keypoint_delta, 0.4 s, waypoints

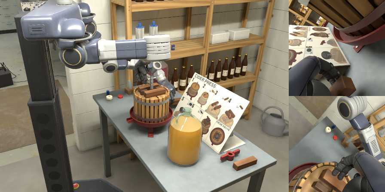R -5 559 1276, 18 98 -4, -46 12 88, 37, tips 15 21 124, 24 73 125, 6 73 125, -10 41 65, -22 40 58. L 162 794 1478, 28 96 -1, -40 12 91, 25, tips 15 -26 124, 24 -66 125, 6 -66 126, -9 -41 58, -21 -40 53. Base. Camera 1604, 0 46 89, 100 0 0

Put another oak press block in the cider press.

R528473385484505497483501507t500500500i500500500r500500501l501499502 L444404500511499470482502491t502480495i499510497m500510497r499499499l500499498 B500500500
